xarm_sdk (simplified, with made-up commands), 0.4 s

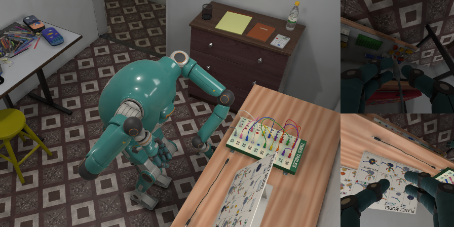R 366 -397 1080, 46 21 -86, -49 87 -4, 22, tips 0 -20 145, 12 19 146, -12 19 146. L 423 140 517, 42 42 -81, -50 84 18, 12, tips 0 15 146, 12 -14 147, -12 -13 147. Base. Camera 768 -1097 2193, -33 61 -72, 88 48 0
right.set_servo_cartesian([366.4, -397.2, 1079.6, -177.0, 30.3, -149.3])
right.set_gripper_position(149)
right.move_thumb(0.0, -20.2, 145.5)
right.move_index(11.5, 19.1, 146.2)
right.move_middle(-11.5, 19.1, 146.3)
left.set_servo_cartesian([423.2, 140.0, 517.0, 167.1, 34.3, -156.6])
left.set_gripper_position(78)
left.move_thumb(0.0, 14.9, 145.7)
left.move_index(11.5, -13.9, 146.8)
left.move_middle(-11.5, -13.4, 146.9)
base.move(0.0, 0.0, 0.0)

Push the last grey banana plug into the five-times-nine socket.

right.set_servo_cartesian([366.5, -397.2, 1079.3, -177.0, 30.3, -149.3])
right.set_gripper_position(152)
right.move_thumb(0.0, -20.5, 145.6)
right.move_index(11.5, 18.6, 146.3)
right.move_middle(-11.5, 18.4, 145.8)
left.set_servo_cartesian([423.0, 140.5, 516.7, 167.1, 34.3, -156.6])
left.set_gripper_position(0)
left.move_thumb(0.0, 10.8, 146.0)
left.move_index(11.5, -5.0, 146.9)
left.move_middle(-11.5, -9.9, 147.2)
